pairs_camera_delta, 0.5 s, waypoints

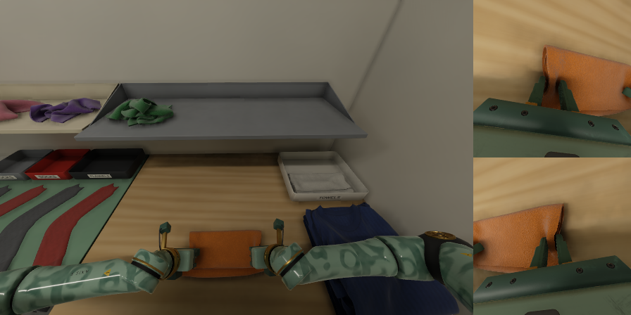R 71 317 538, -26 37 89, 96 7 25, 17. L -152 322 534, 23 36 91, 97 -11 -20, 28. Base. Head 0 40. Camera 610, 0 -77 -64

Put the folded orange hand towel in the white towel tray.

R: position x=-5 y=+1 z=+1 rotation rx=+0.0 ry=+0.1 rz=-0.2 grip=-11 | L: position x=+6 y=+1 z=+1 rotation rx=+0.2 ry=+0.3 rz=-0.2 grip=-21 | base forward=+0 left=+0 turn_left=+0.0
